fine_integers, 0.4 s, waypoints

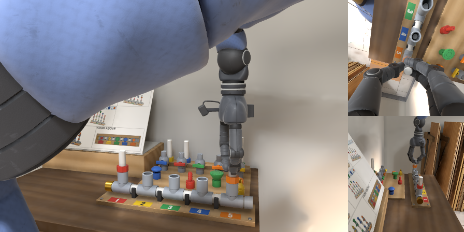R 604 -260 952, 1 -1 -100, 89 46 0, 0, tips 0 -13 175, 15 4 175, -15 15 178. Camera -35 -471 1168, 85 51 -14, 51 -86 -1
60374,-25960,95172,16210,26778,-104,0,0,-1300,17507,1517,355,17453,-1517,1501,17784

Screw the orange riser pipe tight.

60613,-25914,95443,16871,26392,-81,0,0,-1389,17506,1517,428,17447,-1517,1615,17792
